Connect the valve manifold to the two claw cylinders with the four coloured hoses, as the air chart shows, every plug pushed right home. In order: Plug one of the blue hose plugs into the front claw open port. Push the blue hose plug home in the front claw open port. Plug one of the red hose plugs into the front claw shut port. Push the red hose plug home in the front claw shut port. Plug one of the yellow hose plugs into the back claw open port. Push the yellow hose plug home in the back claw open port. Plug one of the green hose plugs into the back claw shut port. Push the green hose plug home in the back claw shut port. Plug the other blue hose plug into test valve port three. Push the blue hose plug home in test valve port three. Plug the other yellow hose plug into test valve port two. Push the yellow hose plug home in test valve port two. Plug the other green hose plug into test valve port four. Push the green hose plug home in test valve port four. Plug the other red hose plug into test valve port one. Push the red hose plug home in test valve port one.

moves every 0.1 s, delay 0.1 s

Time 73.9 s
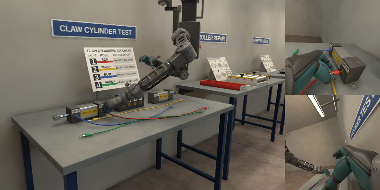C512 R510533688511542410429440464096t515488623i521606624m504606625r487607622e595563777 L447594558453574547576506565001t515463623i516440625m507454563r490457556e561509562

hold
L497500503
hold
hold
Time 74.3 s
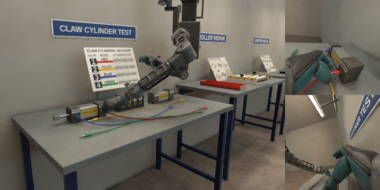C512 R510533688511542410429440464096t515488623i521606624m504606625r487607622e595563777 L447594559453574548576507565002t516464624i516440625m507454563r490457556e561509562

hold
L499500501t503484494i503515494
L500500499t499500500i500501500
Lt500502500i500498500
L500500499t500503500i499497500
L502501497500499500500
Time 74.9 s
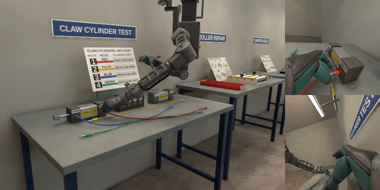C512 R510533688511542410429440464096t515488623i521606624m504606625r487607622e595563777 L447594559453574548576507565005t515466624i516439625m507454563r490457556e561509562

L505501494500498500500
L507501493500497500500i500502500
L506501494500497500500i500502500
L503501496t500501500
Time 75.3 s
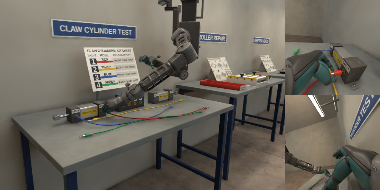C512 R510533688511542410429440464096t515488623i521606624m504606625r487607622e595563777 L449594556451574547574507567007t516468624i515437625m507454563r490457556e564510562

L501500498t500502500i500499500m500499503r500502505
Lt499503500m500502507r500503506
Lt499497500i500504500m499502511r500502509
Li500504500
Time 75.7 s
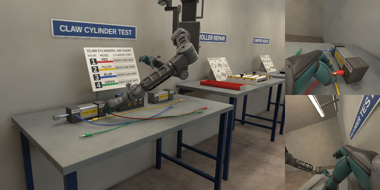C512 R510533688511542410429440464096t515488623i521606624m504606625r487607622e595563777 L449594556451574546573507568009t516469624i515437625m507455566r490459560e564510562

Lr500500504
Lt500497500i501504500
hold
Lt500497500i500504500
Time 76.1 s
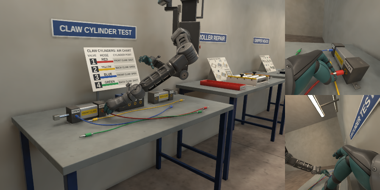C512 R510533688511542410429440464096t515488623i521606624m504606625r487607622e595563777 L449594556451574546573507568001t515465624i516442625m506456574r490460566e564510562

Lt500502500i500504500
Lt500497499i500504498
Lt501488496i502512495m500500497r500500497
Lt502479492i503518491
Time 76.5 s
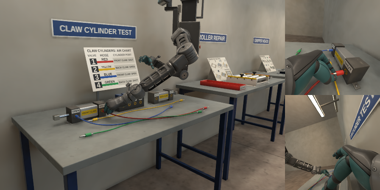C512 R510533688511542410429440464096t515488623i521606624m504606625r487607622e595563777 L449594556451574546573507568000t515465624i516445625m506456574r490460566e564510562

L500500501t502478492i504520491m500500497r500500497
L498499503i504520491m500500497r500500497
L496499505m500500497
L494499508m500500497r500500497
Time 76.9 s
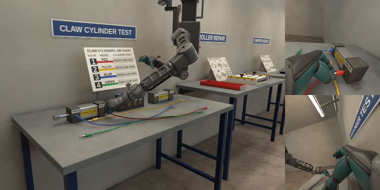C512 R510533688511542410429440464096t515488623i521606624m504606625r487607622e595563777 L449594556451574546573506568000t515463624i516445625m506456570r490460562e564510562

L493498509i504521491m500500497r500500497
L493498509
Lm500500497r500499497
hold
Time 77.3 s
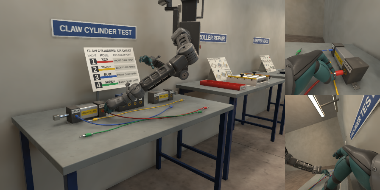C512 R510533687511541410429440464096t515488623i521606624m504606625r487607622e595563777 L449594556451575545573506568000t513463623i516445625m506456567r490460559e564511563

Lt504479492m500500497
L494499508i504522490m500500497r500499499
L493499510
L491498512
L490498514
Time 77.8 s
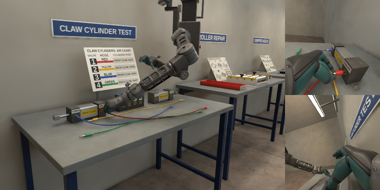C512 R510533687511541410429440464096t515488623i521606624m504606625r487607622e595563777 L448594556451575545573506568000t512463623i517445625m506456563r490458556e564511563

L489498515
L488498516
L487498518
hold
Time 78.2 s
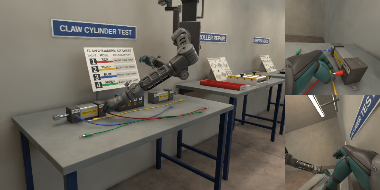C512 R510533687511541410429440464096t515488623i521606624m504606625r487607622e595563777 L446594559451575545573506568000t512462623i517445625m506456563r490458556e563512563

hold
L492499511
hold
L493499510
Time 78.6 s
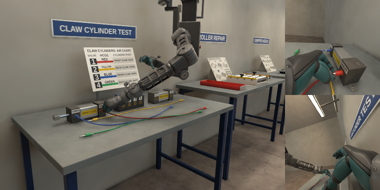C512 R510533687511541410429440464096t515488623i521606624m504606625r487607622e595563777 L447594558451575545573506569000t512462623i517445625m506456563r490458556e563512563

L497500505
L501501500i504521490m500499500r500499500
L501501500t504487495i502514494m500500502r500500502
Lt503501499i500499499m500501507r500501505
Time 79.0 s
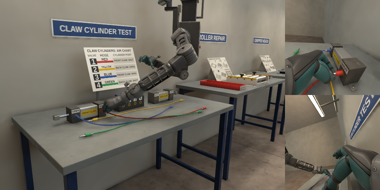C512 R510533688511542410429440464096t515488623i521606624m504606625r487607622e595563777 L447594558451574546573507568000t512463624i516445625m506455563r490457556e563512563

Lt503511501i499488500m500501506r500504507
R500500500 L500501501t503512501i499486500m500500508r500502507
Lt501511501i499487501m500500505r500500505
Lt500504500i499495500m500501504r500499503
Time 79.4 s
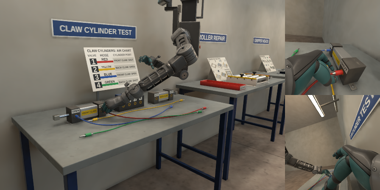C512 R510533688511542410429440464096t515488623i521606624m504606625r487607622e595563777 L447594559451574546573507568013t515473624i516433625m506456571r490460564e563511563

Lm500500502
Li500501500
hold
Li500501500
Li500501500
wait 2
R500497500 L500497500
R500492500e500492500 L500492500e501493500
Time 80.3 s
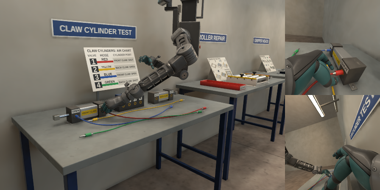C512 R510533688511542410429440464096t515488623i521606624m504606625r487607622e595563777 L447594558451574546573507568016t515475624i515431625m506457574r490460566e563511563

R500487500e501485500 L500487500e500487501
R500482500e501480500 L500482500e500482501
R500478500e499479501 L500478500e501479500
R500473500e497478501 L500474500e501475499
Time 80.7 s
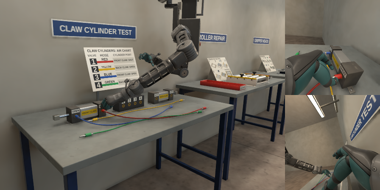C512 R510526688511542410429440464096t515488623i521606624m504606625r487607622e595558777 L447587558451574546573507568016t515475624i515431625m506457574r490460566e563506563

R500475500e498479500 L500475500e501475499
R500478500e500480500 L500477500e500478499
R500480500e500480500 L500479500e500480500
R500480500e500480500 L500481500e500481500
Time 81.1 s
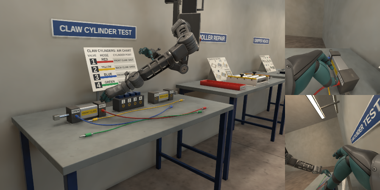C512 R510514688511542410429440464096t515488623i521606624m504606625r487607622e594547777 L447575558451574546573507568016t515475624i515431625m506457574r490460566e564494562

R500480500e500480500 L500480500e500480500
R500481500e501480500 L500480500e500480500
R500480500e500479500 L500479500e500480500
R500480500e501479500 L500481500e500481500
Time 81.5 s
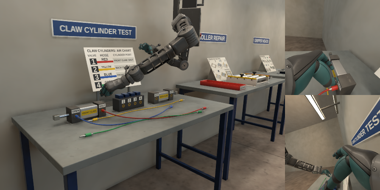C512 R510506688511542410429440464096t515488623i521606624m504606625r487607622e594538777 L447567558451574546573507568016t515475624i515431625m506457574r490460566e564485562

R500479500e500479500 L500480500e500480500
R500479500e500479500 L500479500e500479500
R500479500e500479500 L500478500e500479500
R500480500e501479500 L500480500e500480500
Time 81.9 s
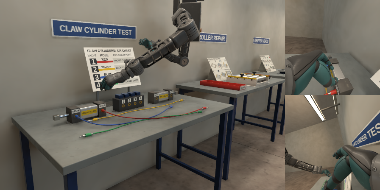C512 R510498688511542410429440464096t515488623i521606624m504606625r487607622e594531777 L447559558451574546573507568016t515475624i515431625m506457574r490460566e564478562

R500479500e500479500 L500480500e500480500
R500479500e500479500 L500479500e500479500
R500479500e500479500 L500479500e500479500
R500480500e501479500 L500479500e500480500
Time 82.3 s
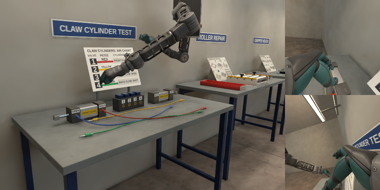C512 R510488688511542410429440464096t515488623i521606624m504606625r487607622e594520777 L447549558451574546573507568016t515475624i515431625m506457574r490460566e564467562

R500481500e501479500 L500481500e500481501
R500484500e503479499 L500484500e499483501
R500489500e503483499 L500489500e499488502
R500494500 L500495500e499494501
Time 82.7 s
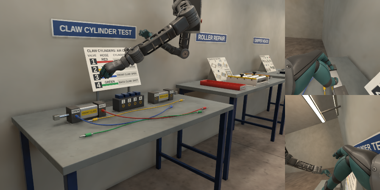C512 R510481688511542410429440464096t515488623i521606624m504606625r487607622e595511777 L447542558451574546573507568016t515475624i515431625m506457574r490460566e563460563

Le500498500
hold
hold
L500499500
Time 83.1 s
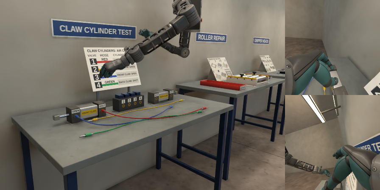C512 R510480688511542410429440464096t515488623i521606624m504606625r487607622e595511777 L447542558451574546573507568016t515475624i515431625m506457574r490460566e563459563

R500500500
L501500501502502500500
L502501501504504500500
L505502503507507500500
L509504507510510499500
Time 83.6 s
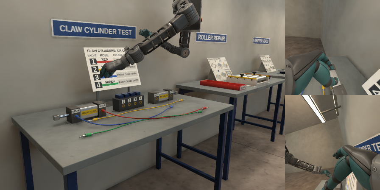C512 R510481688511542410429440464096t515488623i521606624m504606625r487607622e595511777 L448542559454571553577503564016t515475624i515431625m506457574r490460566e561457562

L514506511511512499500
L519508514512513498500
L525511519512514497500
L528511522511514497500
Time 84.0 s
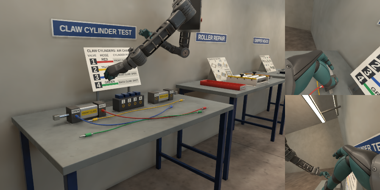C512 R510481688511542410429440464096t515488623i521606624m504606625r487607622e595511777 L455545565465563570586492550016t515475624i515431625m506456574r490460566e556453561

L532513525510515496500
L535515528509515496500
L536515530508515496500
L537516531506515497500
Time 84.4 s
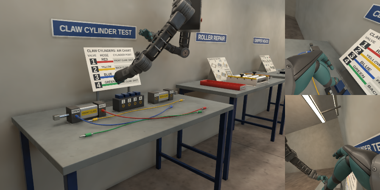C512 R510481688511542410429440464096t515488623i521606624m504606625r487607622e595511777 L472551578488552585595481526016t515475624i515431625m506456574r490460566e555455562

L537515531505514497500
L537515531504514497500
L538515532503514498500
L537515532502514499500
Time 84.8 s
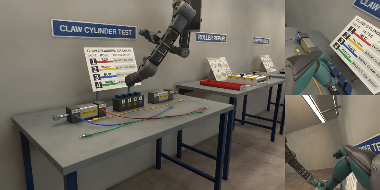C512 R510481688511542410429440464096t515488623i521606624m504606625r487607622e595511777 L487556590505547588597476507016t515475624i515431625m506456574r490460566e556457562

L538515532501513499500
L537515531500513499500
L538516532499513500500
L537515532499513501500
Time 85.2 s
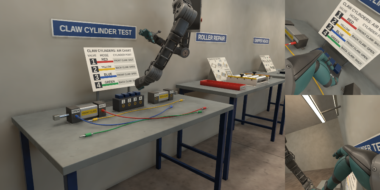C512 R510480688511542410429440464096t515488623i521606624m504606625r487607622e595511777 L504563604523546586596475487016t515475624i515431625m506456574r490460566e559459563

L538515532499513501500e510509503
L537515532499513502500
L538516532498512503500
L537516532498512504500
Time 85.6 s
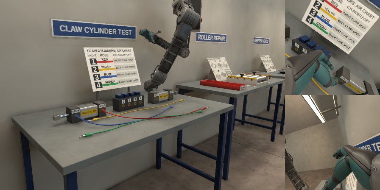C512 R510481688511542410429440464096t515488623i521606624m504606625r487607622e595511777 L523571619539549578592478468016t515475624i515431625m506456574r490460566e563464565

L538516532498512504500
L537516533498512504500
L537516532498512505500
L537516532498512506500
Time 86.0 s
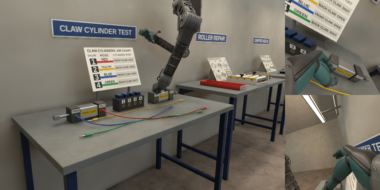C512 R510480688511542410429440464096t515488623i521606624m504606625r487607622e595511777 L538577631548553570587482454016t515475624i515431625m506456574r490460566e566468567

L538517532498512507500
L537517533498512507500
L537518532498512508500
L537519531498512509500
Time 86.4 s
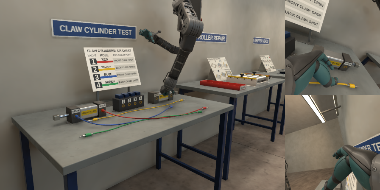C512 R510480688511542410429440464096t515488623i521606624m504606625r487607622e595511777 L554585645554560560579489440016t515475624i515431625m506456574r490460566e570474570

L533519528499511509500
L528517525499509508500
L521514518499508507500
L514511512499506505500
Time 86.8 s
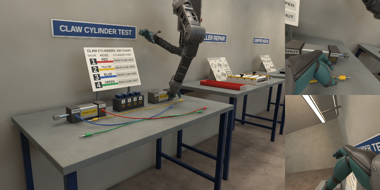C512 R510480688511542410429440463096t515488623i521606624m504606625r487607622e595511777 L568593656554567551570498428016t515475624i515431625m506456574r490460566e575482577

L507506506500503503500
L503502502500501501500
hold
hold
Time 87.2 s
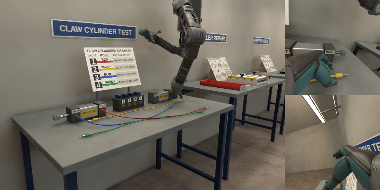C512 R510480688511542410429440464096t515488623i521606624m504606625r487607622e595511777 L571595658553570548567500425016t515475624i515431625m506456574r490460566e577485579

hold
L503504507500502500500e501506505
L506509513500504500500e499511510
L508512513e500512512
L506513508e502511512
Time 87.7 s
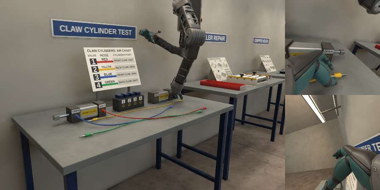C512 R510480688511542410429440464096t515488623i521606624m504606625r487607622e595511777 L573598662555570546564500423016t515475624i515431625m506456574r490460566e577488583

L505512503e502509510
L501509501e501507507
L499505500e500503503
L500503499t499499500i500501500e500502501
